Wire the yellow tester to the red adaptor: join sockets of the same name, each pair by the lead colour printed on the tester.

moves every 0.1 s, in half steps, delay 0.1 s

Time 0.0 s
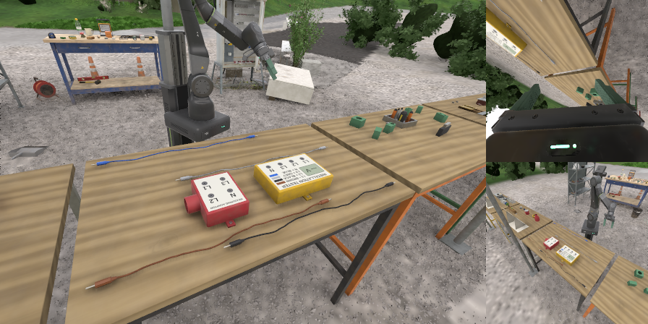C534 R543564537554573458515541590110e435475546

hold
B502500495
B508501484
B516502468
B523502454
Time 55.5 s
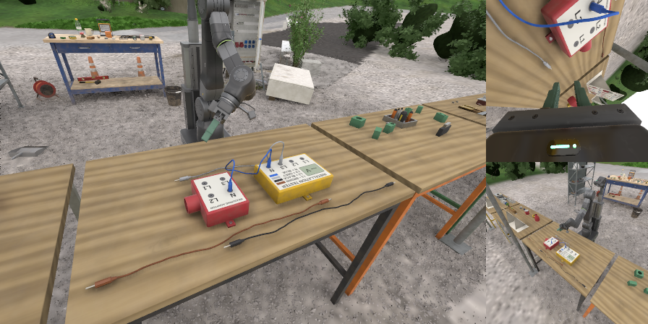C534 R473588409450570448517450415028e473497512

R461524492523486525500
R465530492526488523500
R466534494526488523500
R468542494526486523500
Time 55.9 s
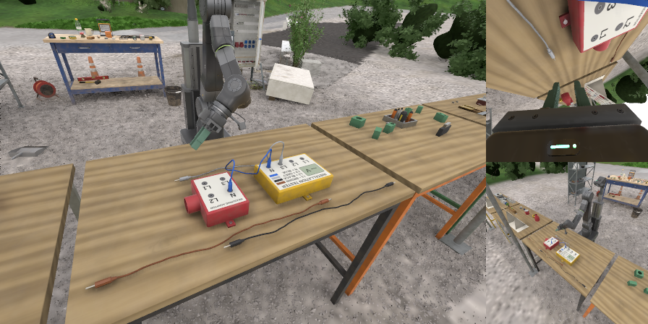C534 R464594407442569456534471410028e475498504

R470548497526486521500
R476556497526488519500
R482562498522490517500
R490556501513494509500
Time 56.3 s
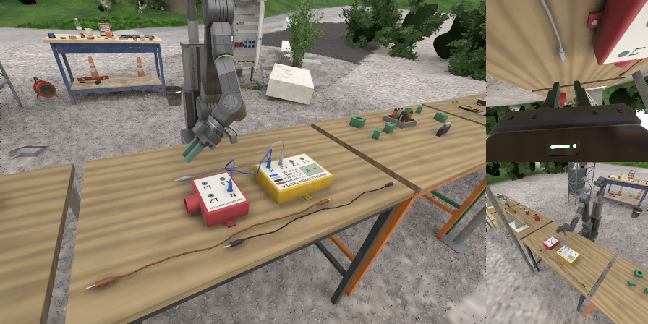C534 R458606405436567464546495411028e478501493

R496544504
R500524504
R502508502
hold
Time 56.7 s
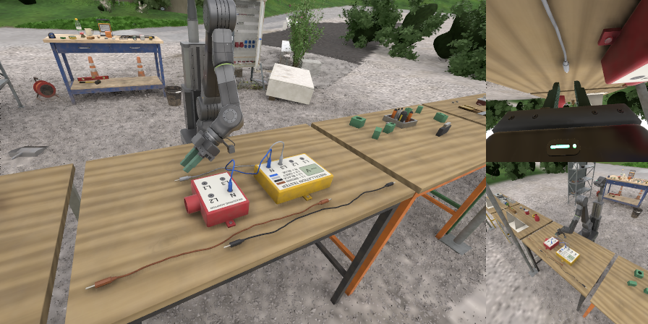C534 R456613405435567465547500412028e481504485

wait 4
R502500502
hold
hold
R500520502500502500500
R498540500
R500546500
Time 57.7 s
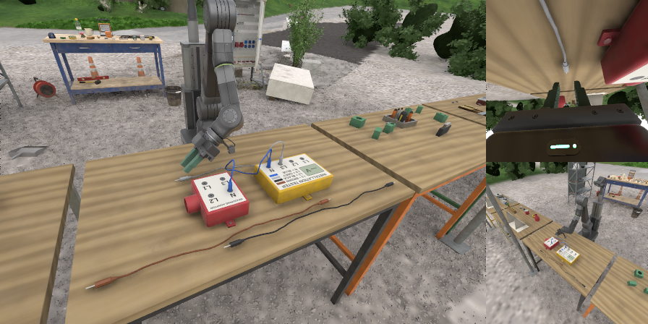C534 R456615405435567465547500411028e481505483

R502540502
R500528504
R500518504
hold
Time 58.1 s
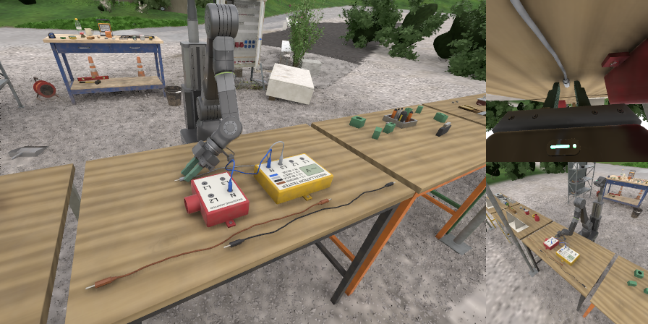C534 R456623405434567466546500411028e483509477

R502502502
R502502502500500500472
hold
hold
hold
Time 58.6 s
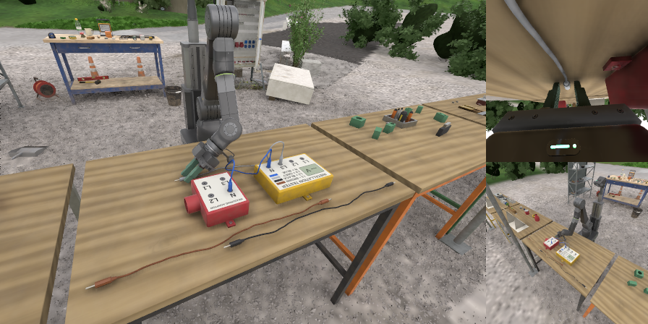C534 R456624405434567466546500411027e484509476

hold
hold
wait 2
R502478500498502498500
R504454500493502493500
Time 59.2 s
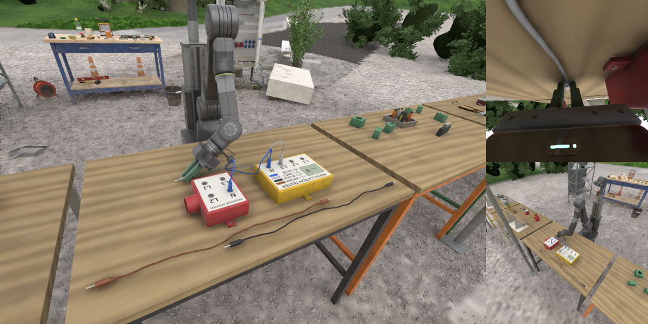C534 R456624405434567466546500411011e484509476

R508438499483504486500
R512432497476506479500
R515438496473508475500
R517446494475508475500
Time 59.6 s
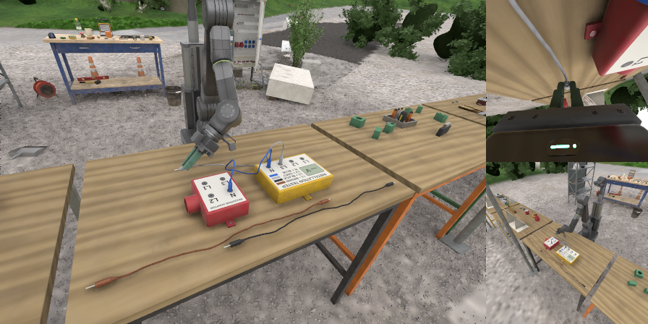C534 R458610404442570459542482411011e479503488

R519454492477508473500
R521460492477508471500
R521466494479508470500
R523468494479508470500
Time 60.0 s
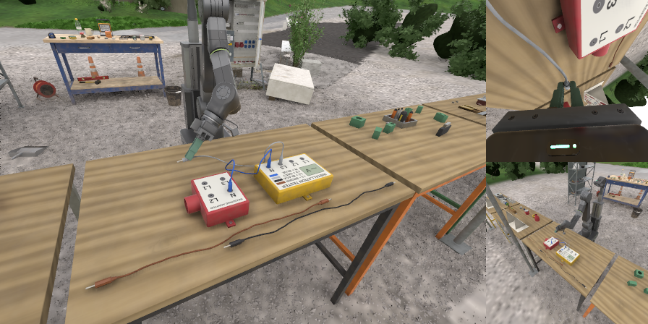C534 R462600401454573449530459414011e474499500

R523472492481510470500
R523474492483510468500
R523478494486510466500
R525480497488510466500
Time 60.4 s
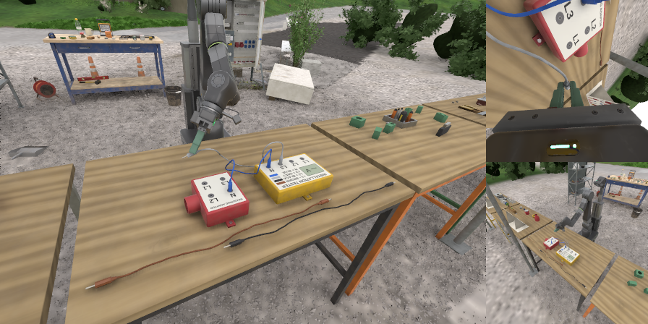C534 R467594399468575442511442419011e471497507

R525482495490512467500
R525486493490512467500
R525488495492512465500
R525490497494512465500
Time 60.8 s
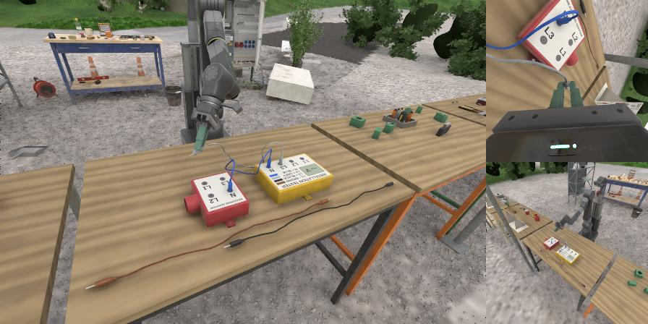C534 R472590397482576438488436424011e469496512

R525492495494512465500
R527494495496512465500
R527496495498510466500
R527498497500510464500
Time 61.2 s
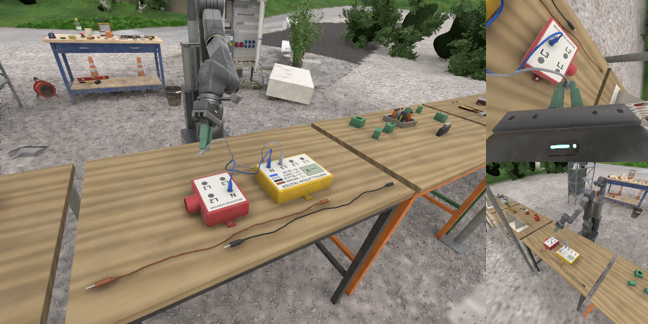C534 R477588396497577436464440429011e468496514

R527500497502512464500
R527502497504512466500
R525506497506512466500
R525508497506512464500
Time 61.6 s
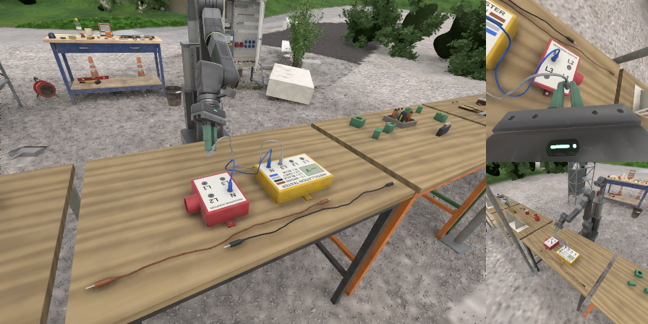C534 R482588394512577437443453432011e468496513

R524512499508512465500
R524514499510510467500
R524520499512510467500
R522524500514510467500
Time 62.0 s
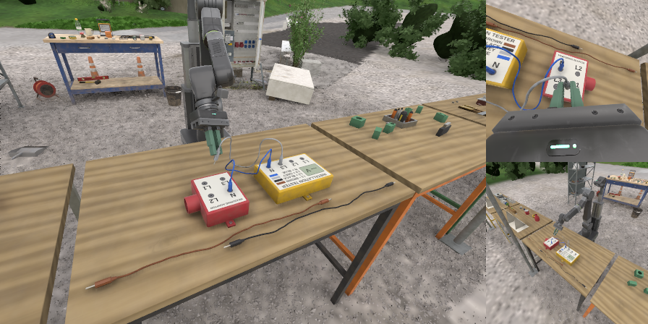C534 R487590392527575440428475436011e469497510

R518530502515510470500
R516534504515510473500
R510536501510506483500
R506532503503502492500
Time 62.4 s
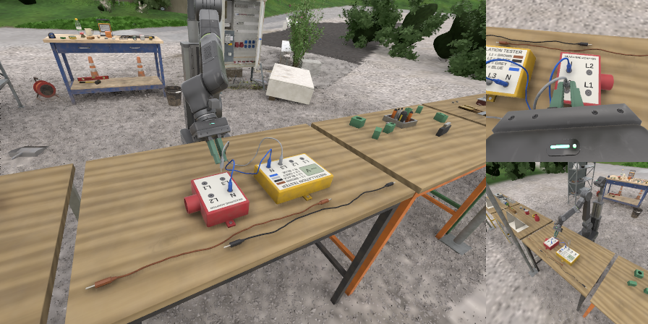C534 R490597392539574446420498440011e469498503

R504520504
R502506504500500500500
hold
R502500502
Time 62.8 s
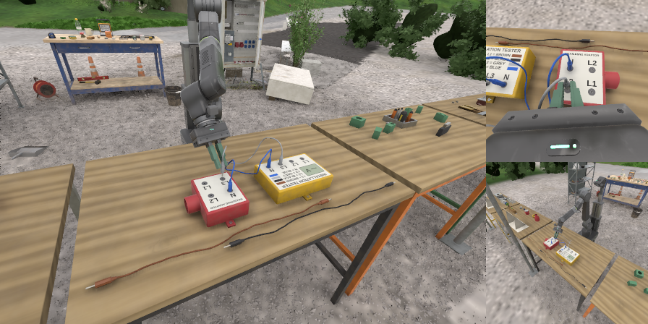C534 R490601392540574446420500440011e469498500

hold
R504504502
R504510504
R504514504
R502514504
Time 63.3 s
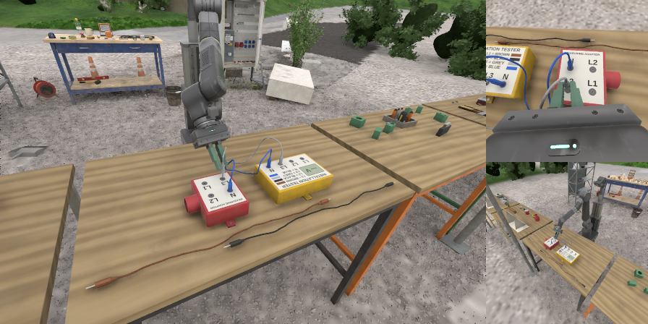C534 R491602392540574446420500440011e469499499

R502514504
R502512502
R502508502
hold
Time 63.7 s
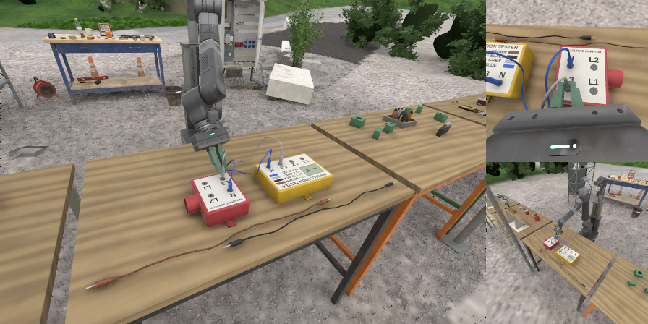C534 R491605392540574446420500440011e469499497

hold
R502508502
R502516502
R502520502
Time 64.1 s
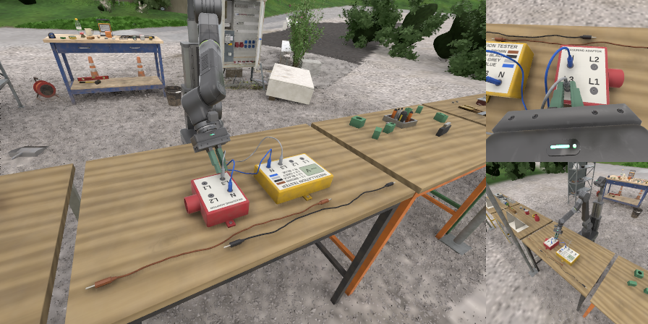C534 R490606392540574446420500440011e469499497

R502520502
R502522502
R502524502
R502522502
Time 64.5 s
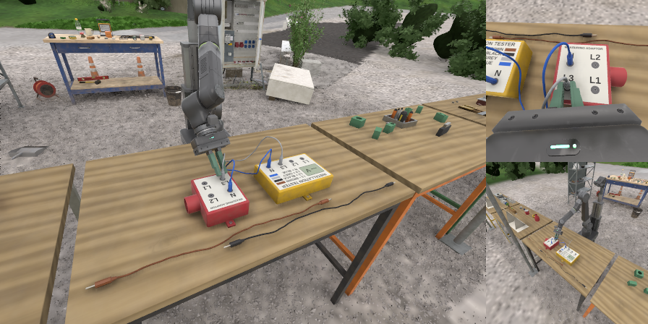C534 R490608392541573445420500440012e469500495

hold
R502512502
R502504502
R502502504
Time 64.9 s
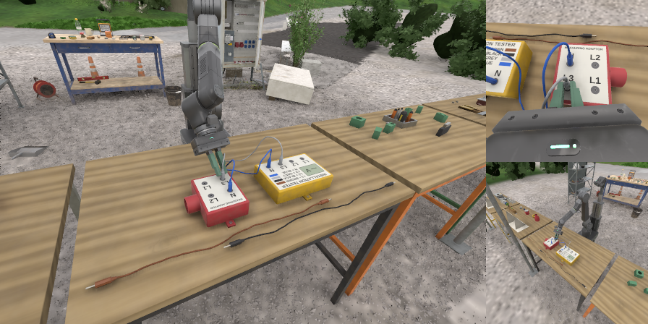C534 R490608392541573445420500440011e469500495

hold
hold
R502502504502500500516
hold
hold
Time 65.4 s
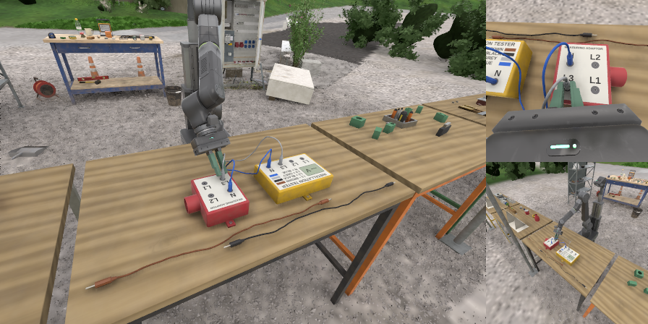C534 R490608392541574446420500440011e469500495

R502500502
R503488508
R506468519
R523452527505504494500
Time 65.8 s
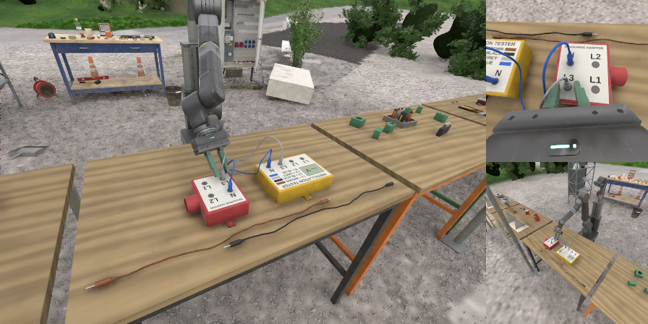C534 R491607393541574446420500440027e469499496

R547448529512510483500
R566452525517514476500
R582456525519514472500
R586466520521514472500
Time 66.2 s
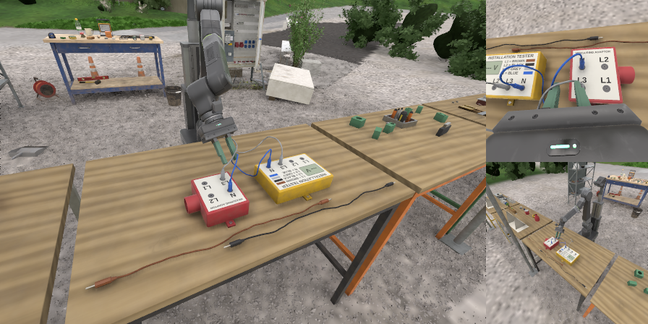C534 R499597398545573449417513446028e469497506

R587472516523514472500
R589474516525514475500
R593478516527514475500
R593480514527514477500
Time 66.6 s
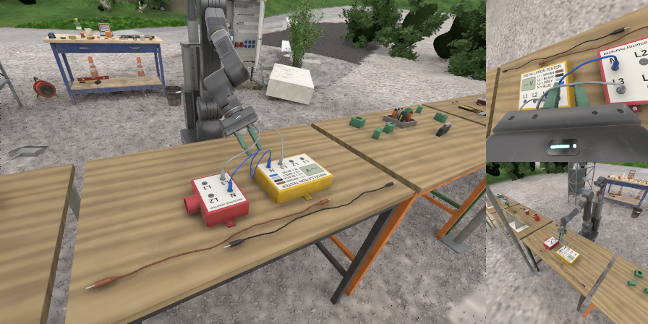C534 R518590401554572456417539461027e472497507

R593482512527512477500
R595484513528512479500
R595488513530514479500
R595490513530512481500
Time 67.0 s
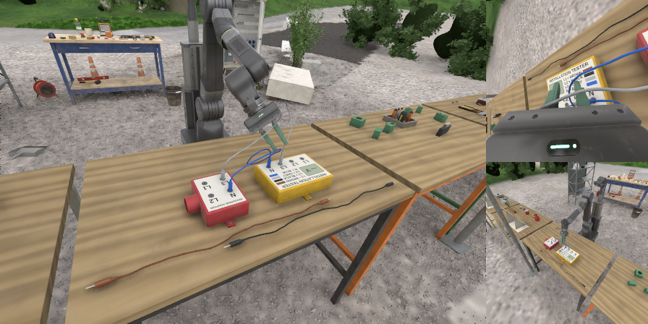C534 R538586403562570465422559480028e476498503

R595492513530512481500
R595494513532512483500
R593496512532512485500
R593496510532512485500
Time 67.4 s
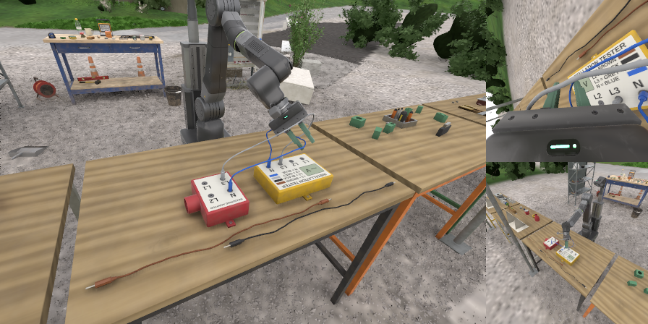C534 R559584405568569475430571503027e484501497

R593498510534512488500
R593502510535512490500
R591504510535512490500
R597500513533510490500
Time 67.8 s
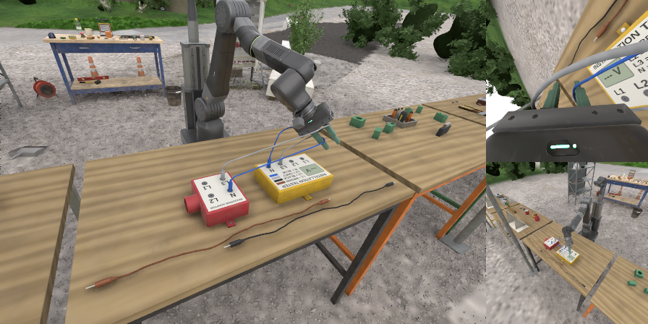C534 R579584406572568486438573529028e493505490

R614494521533510490500
R505502507498500502500 B500500500
R490498503490496503500 B499501502
hold
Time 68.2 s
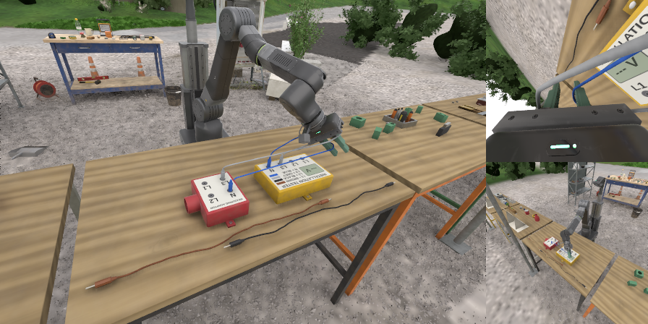C534 R581588403574566492443570543028e496508485

hold
hold
hold
R517494510
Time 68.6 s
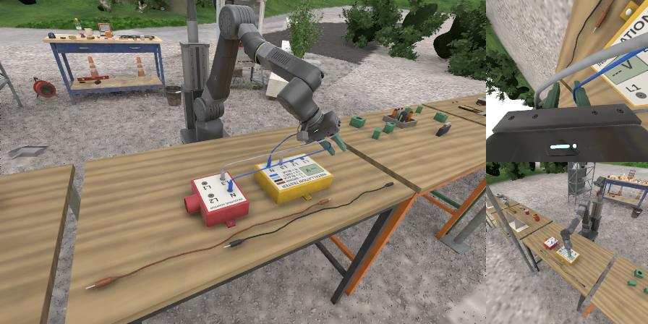C534 R582587404574567492442569543028e497508485

R515496508
R513496508
R511496507
R511498507
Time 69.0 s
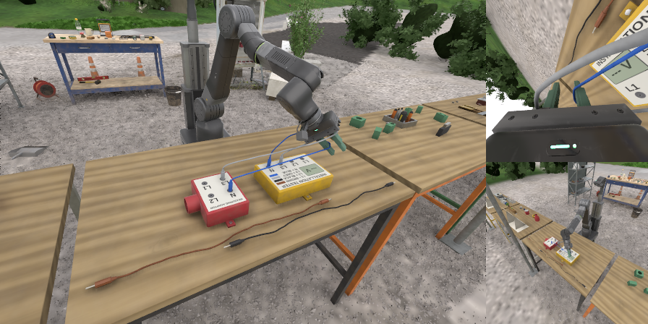C534 R582587404574567492442569543028e496508485

R509498505
R508498505
R508498505
R506500505
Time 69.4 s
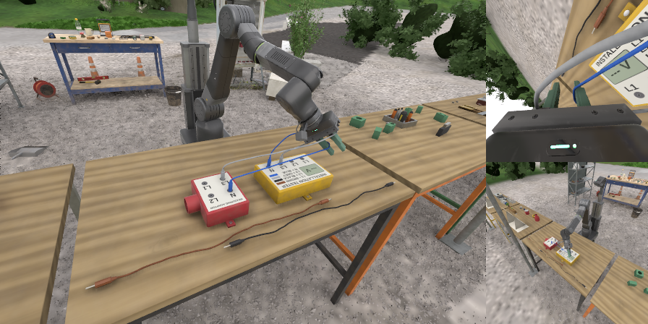C534 R581587404574567492442569543028e496508485

R502500504
R490498503
R472496499498500502500
R448498494497502510500
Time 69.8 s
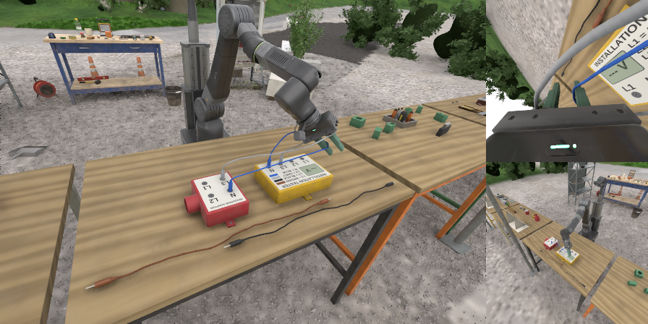C534 R580587404574567492442569543028e495508485

R431498488496502520500
R425498488495504526500
R425498490497504530500
R424496492498502532500
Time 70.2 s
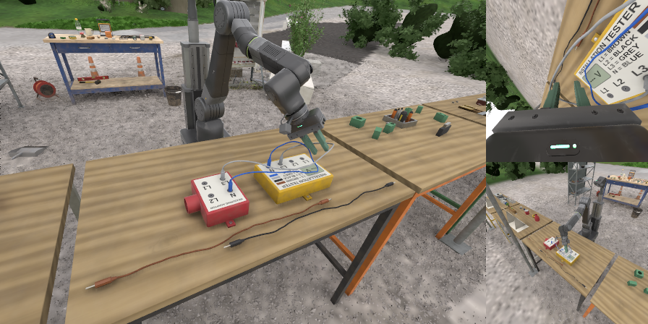C534 R565587401563577489433561542027e491506488

R425494490498502534500
R427488490500504538500
R428482492502502538500
R430478492506502537500
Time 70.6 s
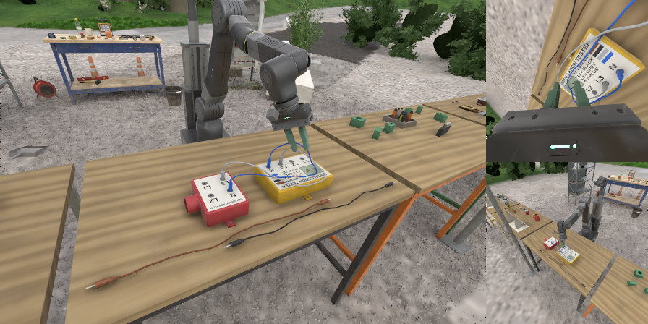C534 R548584399540591488420541544027e489504490

R432470493506502537500
R440462495506500533500
R450452498507500525500
R460444498504500515500
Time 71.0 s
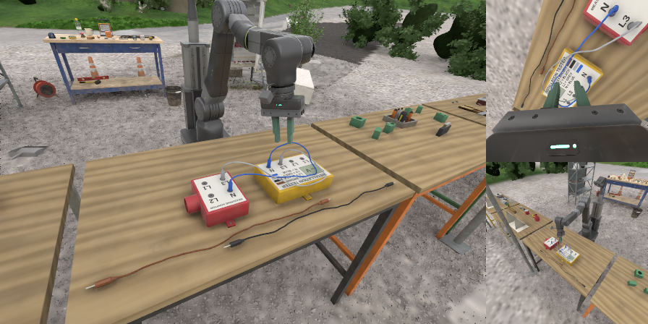C534 R534577397517598493413518546027e489505488

R470440499
R480440502
R490446503
R496458502
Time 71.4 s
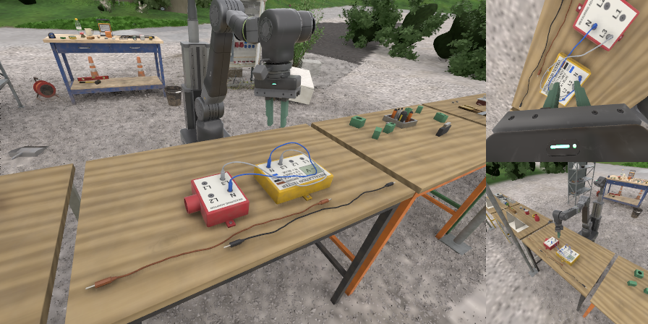C534 R527563396513599494413514546027e487504488

R498472502
R500486504
hold
hold
